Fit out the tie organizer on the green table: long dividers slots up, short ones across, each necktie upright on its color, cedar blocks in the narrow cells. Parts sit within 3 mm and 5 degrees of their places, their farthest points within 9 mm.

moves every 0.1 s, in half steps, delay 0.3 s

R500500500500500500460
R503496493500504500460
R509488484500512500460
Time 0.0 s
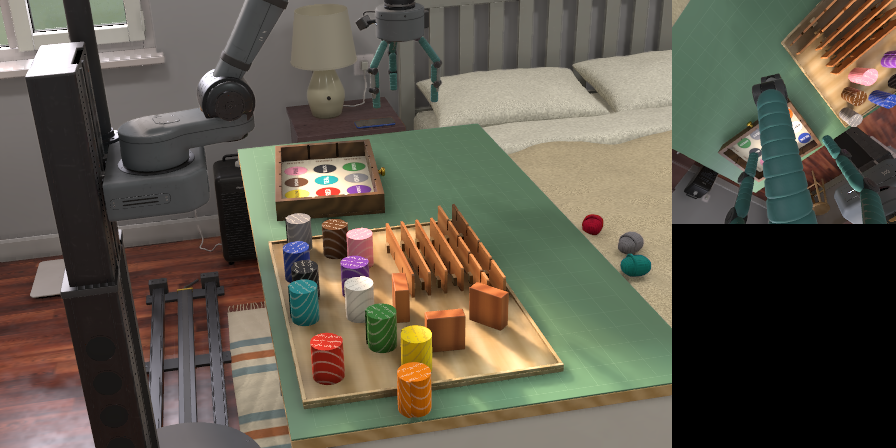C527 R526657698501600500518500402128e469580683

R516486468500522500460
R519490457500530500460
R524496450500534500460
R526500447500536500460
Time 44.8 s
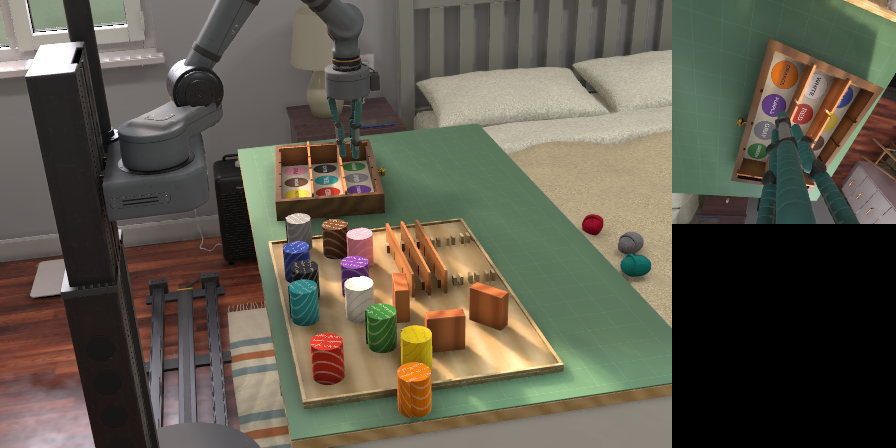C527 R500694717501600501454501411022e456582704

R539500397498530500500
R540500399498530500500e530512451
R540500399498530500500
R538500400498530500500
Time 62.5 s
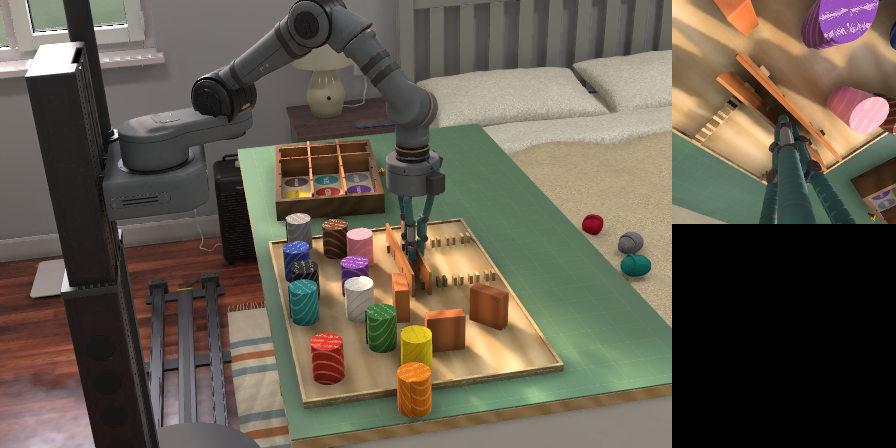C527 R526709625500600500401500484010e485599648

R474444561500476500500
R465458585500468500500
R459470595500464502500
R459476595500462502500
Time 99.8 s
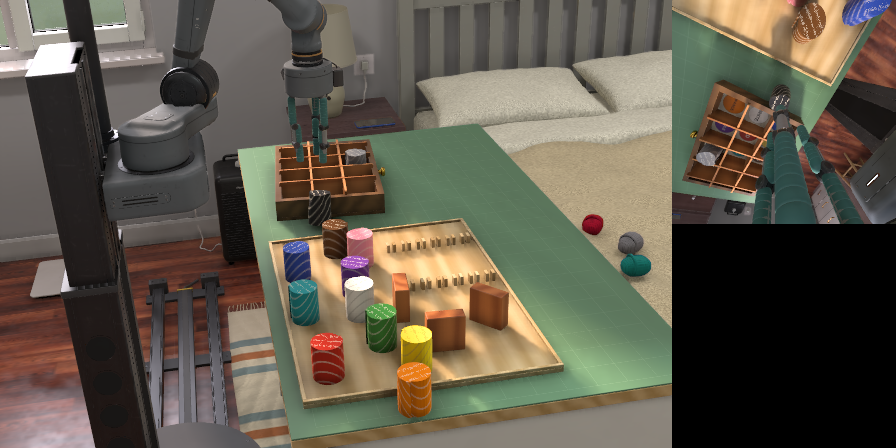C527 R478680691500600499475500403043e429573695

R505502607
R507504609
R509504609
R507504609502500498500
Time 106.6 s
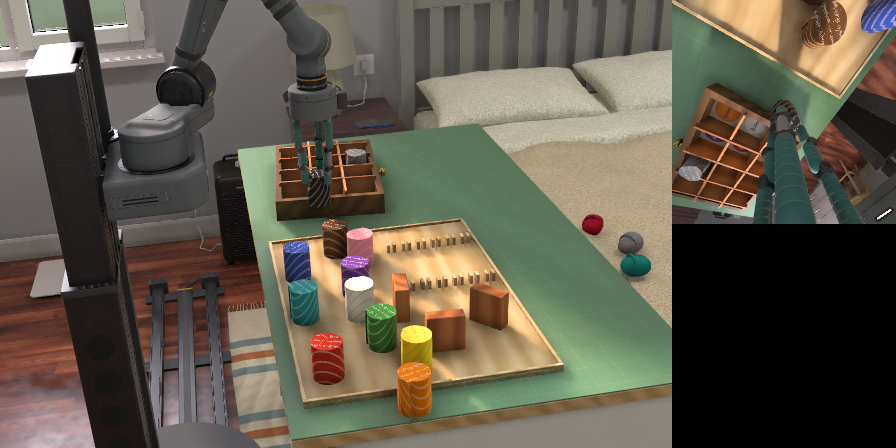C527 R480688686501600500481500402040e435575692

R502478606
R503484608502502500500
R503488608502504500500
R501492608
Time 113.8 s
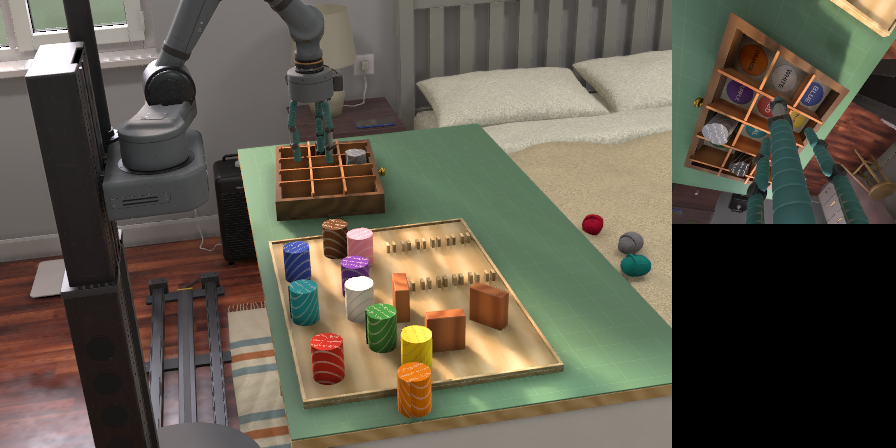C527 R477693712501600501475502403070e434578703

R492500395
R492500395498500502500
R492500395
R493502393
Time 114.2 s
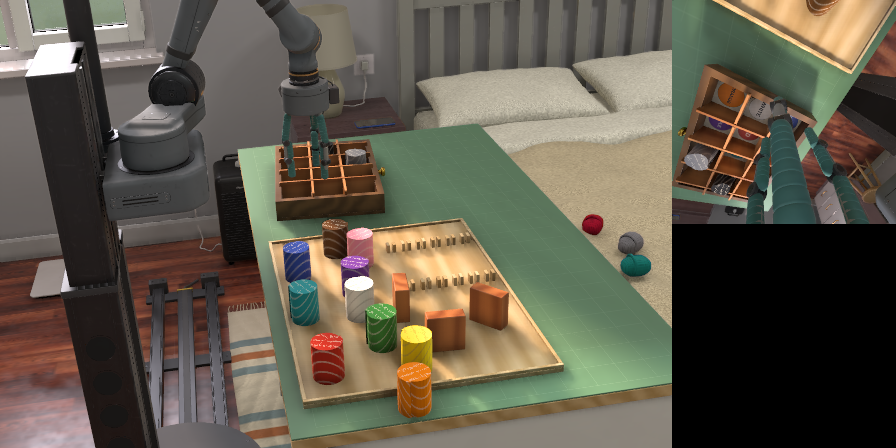C527 R475693689501600501475501403070e434575693

R493502393
R494502395
R494502395e516506452
R491504393e517512447
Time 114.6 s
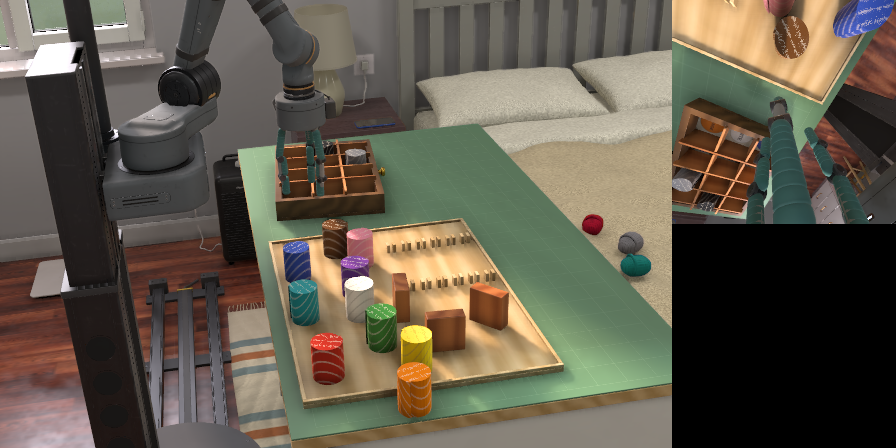C527 R473693666501600501475501403070e437575683

R492504395
R494504397
R493506401
R492508414
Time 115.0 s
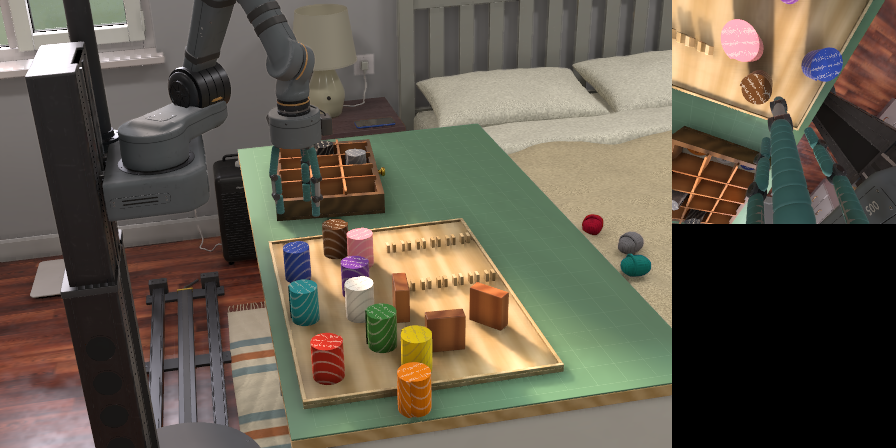C527 R471693643500600501475501403070e441577671

R494508432
R497512456
R499514476
R500510490
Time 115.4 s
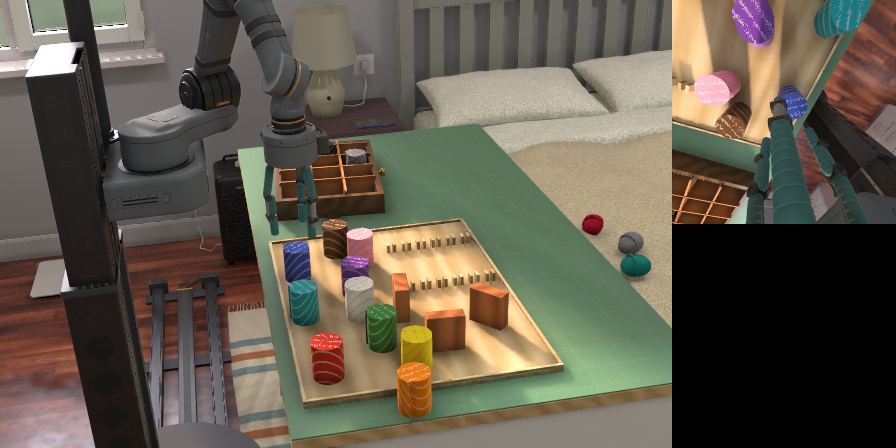C527 R469695624500600501475501403070e446579658

hold
hold
hold
hold
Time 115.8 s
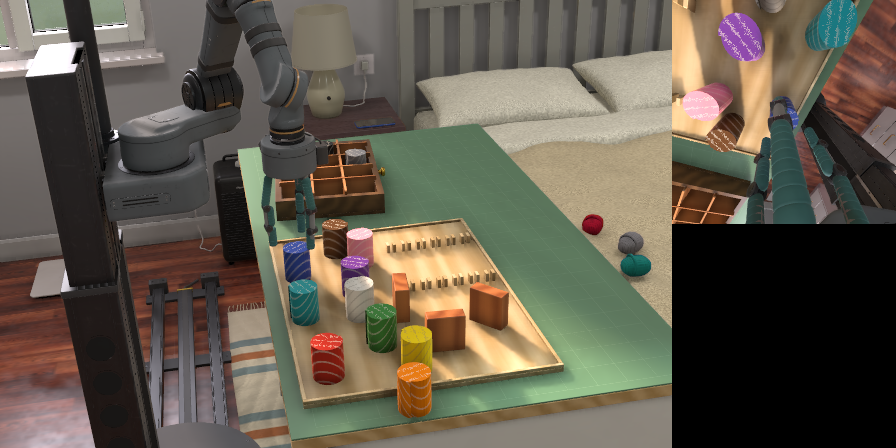C527 R469697621500600500475500403070e447581655

R500516500
R500532500
R500534500
R500526500
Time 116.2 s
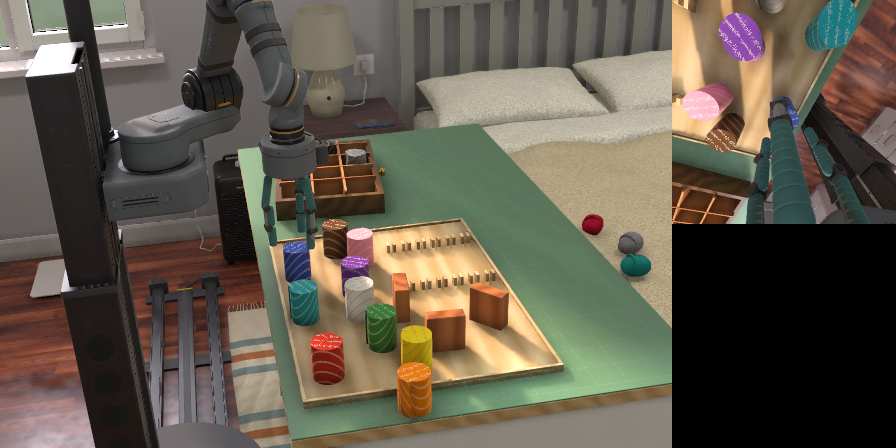C527 R469698621500600500475500403070e447581655

R500514502
hold
hold
R500500500500500500472
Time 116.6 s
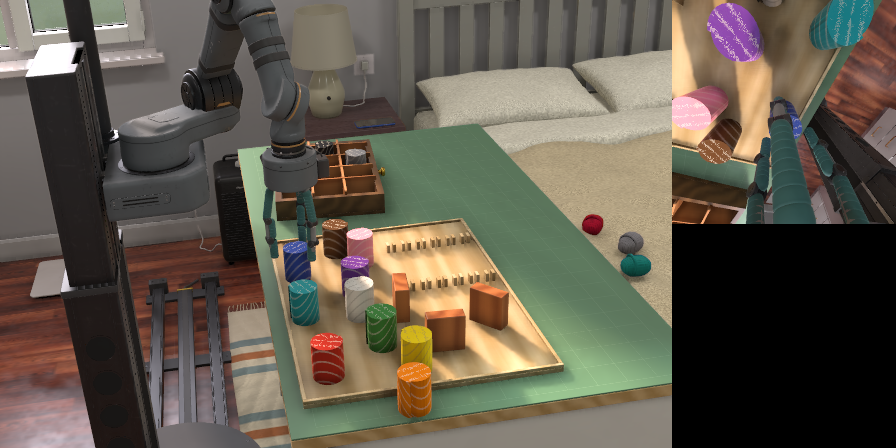C527 R469704621500600500475500403070e449584652

hold
hold
hold
hold
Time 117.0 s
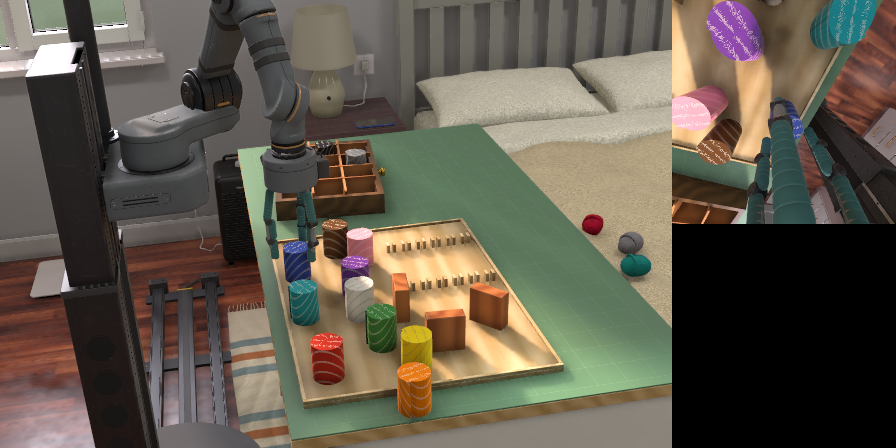C527 R469704621500600500475500403062e449584652

hold
hold
hold
R500476500
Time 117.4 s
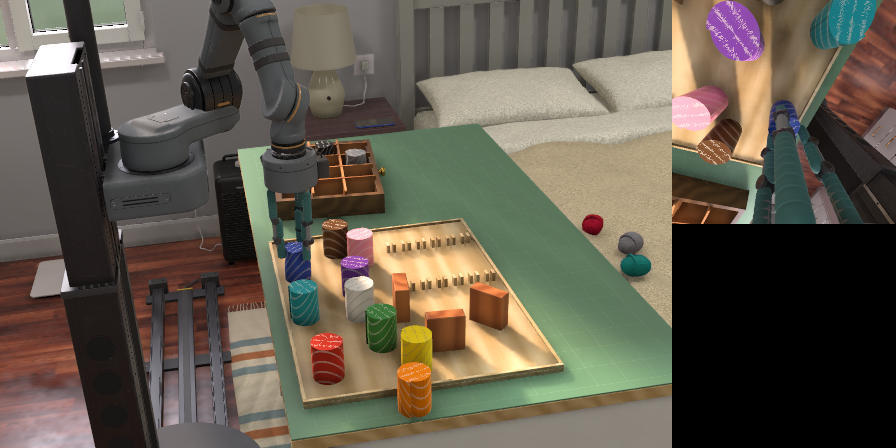C527 R469704621500600500475500403042e449584652

R499450504
R497438525
R496438550
R498448574
R497460591
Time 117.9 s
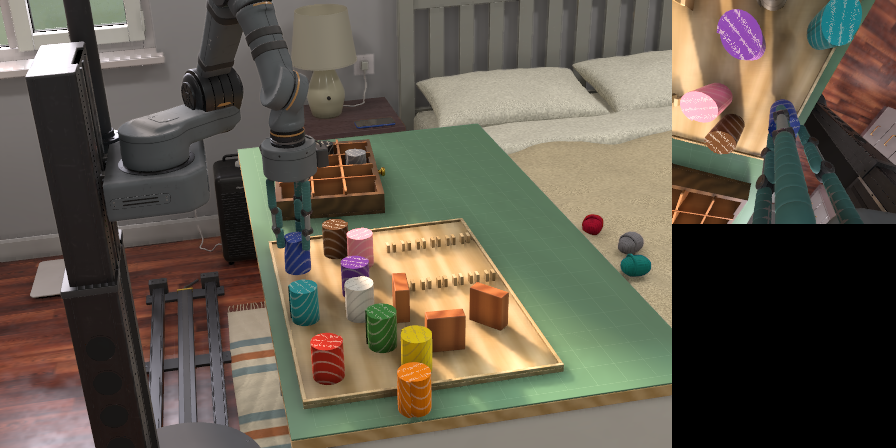C527 R469695623500600500475500403042e446579658

R497470599
R496476603502500500500
R496482603
R496488603
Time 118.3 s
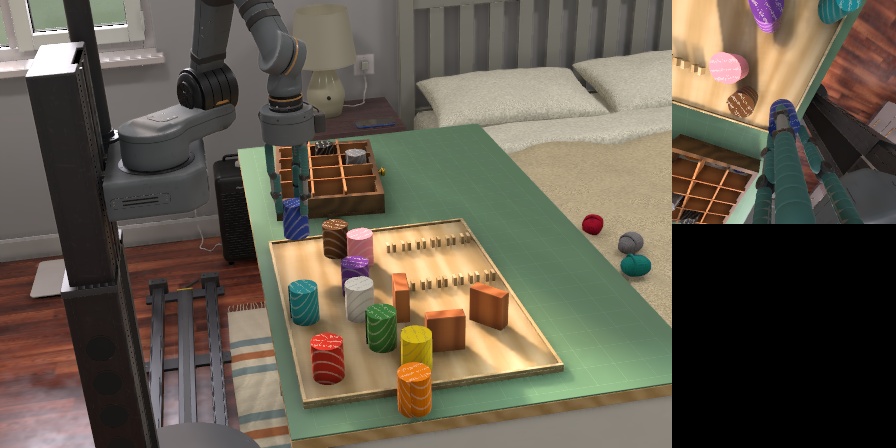C527 R468686642500600499475499403042e437574675

R496490603
R496492603
R496496605
R496498603
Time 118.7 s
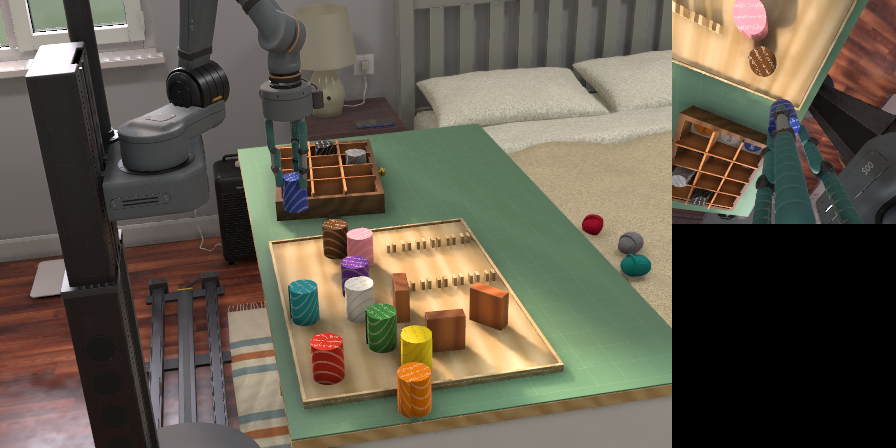C527 R468682665501600499475500403042e426572688

R495500601
R498504597
R498508584
R499510570
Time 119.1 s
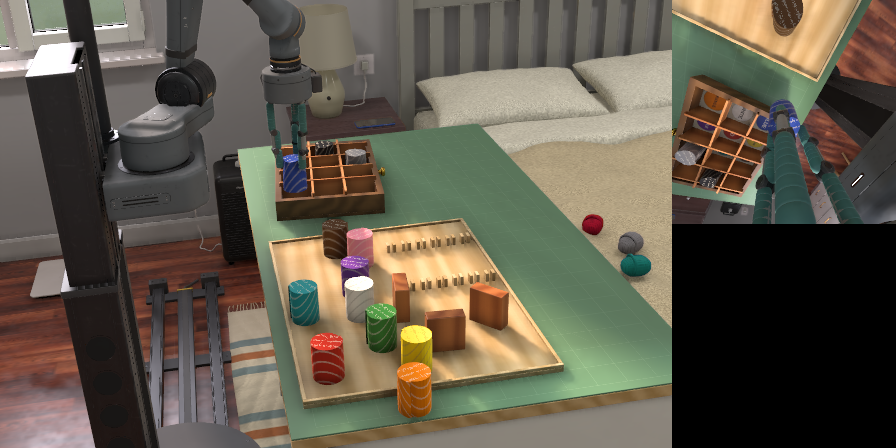C527 R467682688501600500475500403042e420572695

R501514545
R503518522
R501512506
R500504502
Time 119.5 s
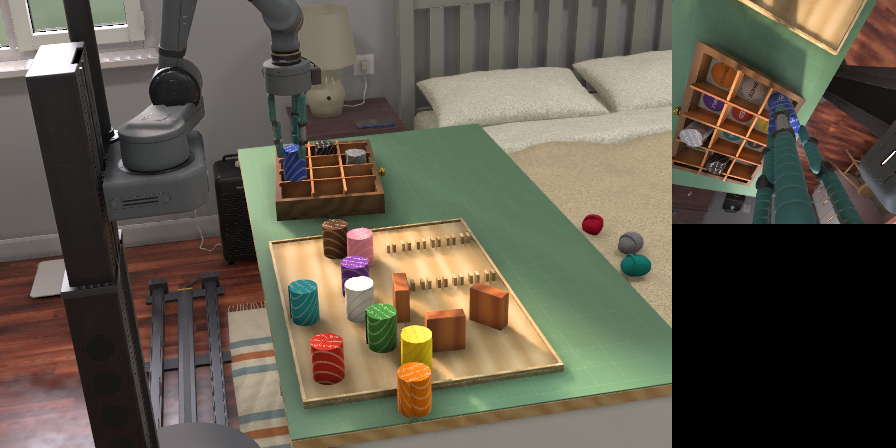C527 R466684703501600500475500403042e420572698

R500500500
hold
hold
hold
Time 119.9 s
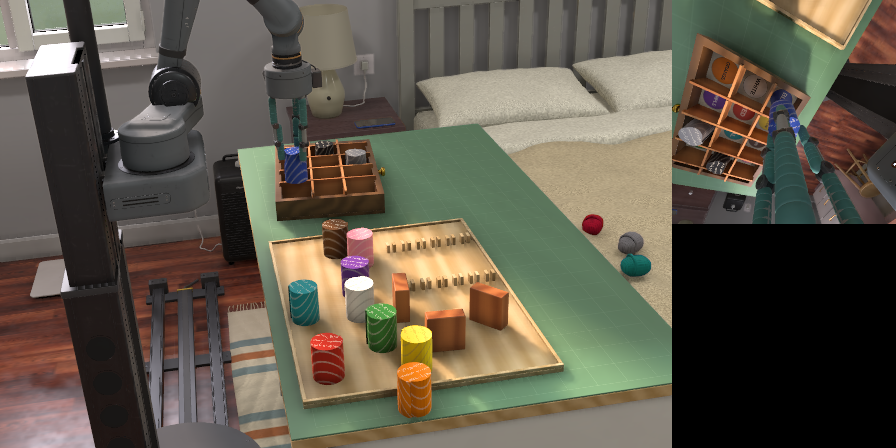C527 R466686704501600501475501403042e422573699

hold
R500518498500500498500
R497538497
R498552498
R500556498e541524508
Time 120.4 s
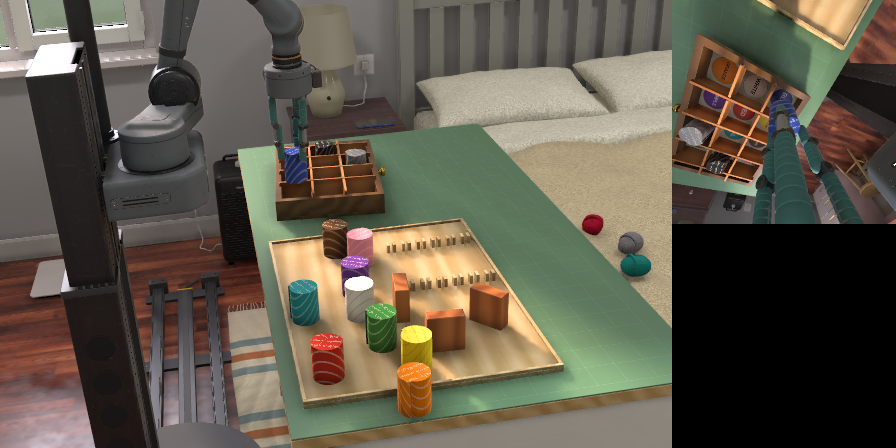C527 R466687704501600501475501403042e422573699

R500550500
R498540500
R500528500
R502518500500500500517
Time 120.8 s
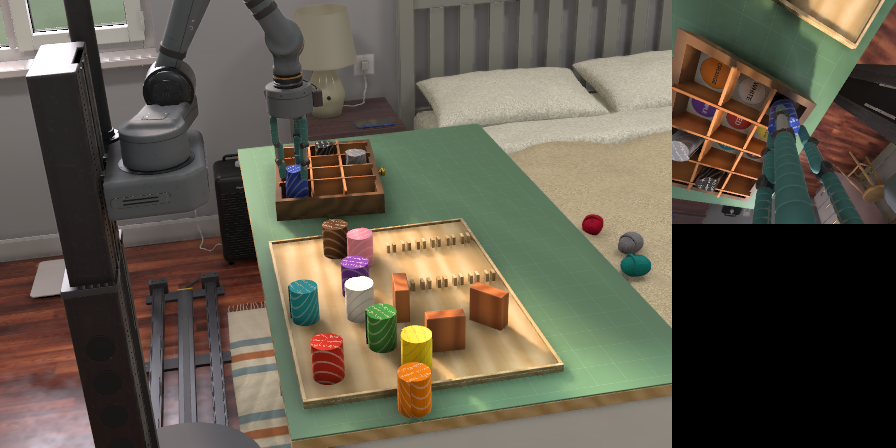C527 R466699704501600501475501403042e431577700

R500510500
hold
hold
hold
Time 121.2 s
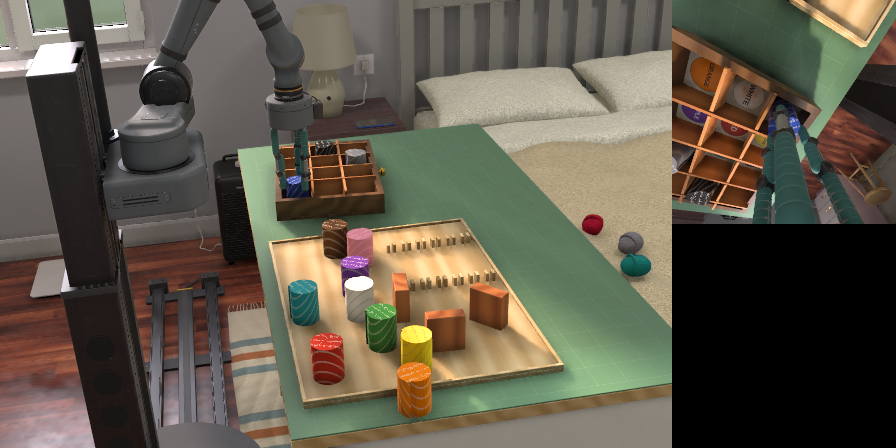C527 R466704704501600501475501403047e435579701

hold
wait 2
R500476500
R502456498500500500510
R502458481
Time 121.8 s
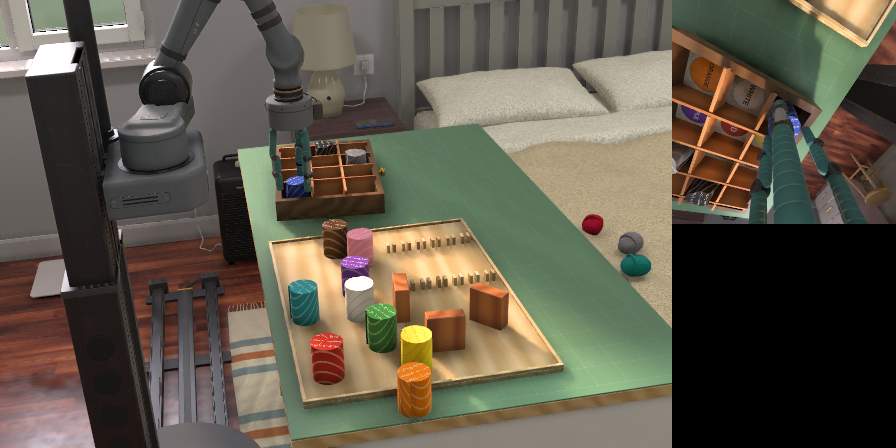C527 R466704704501600501475501403059e435579701

R506470460500500500500
R510482430
R511490408
R511494399
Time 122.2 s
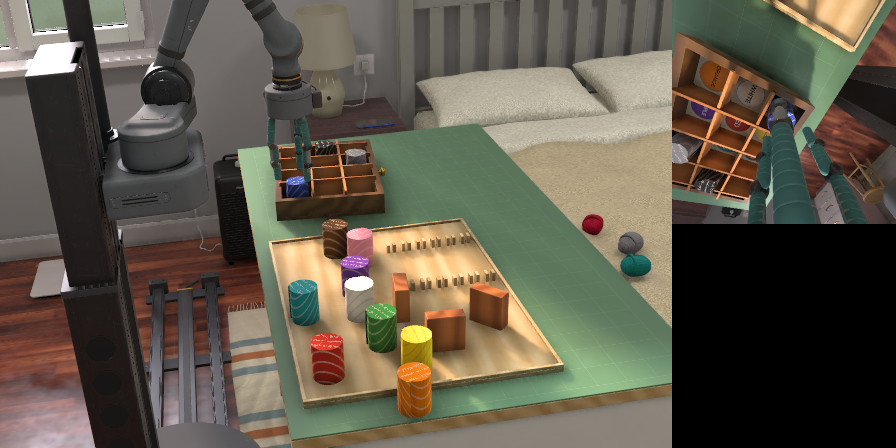C527 R467695699502600501475501403069e429575698

R515494397
R514496395
R514498393e525508454
R512498395
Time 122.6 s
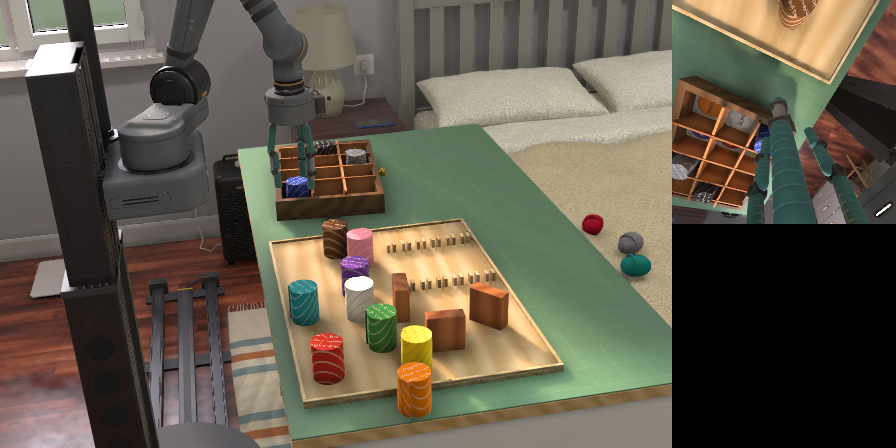C527 R469693678502600501475502403069e432574689

R512498395
R514498395
R514500393
R514500395
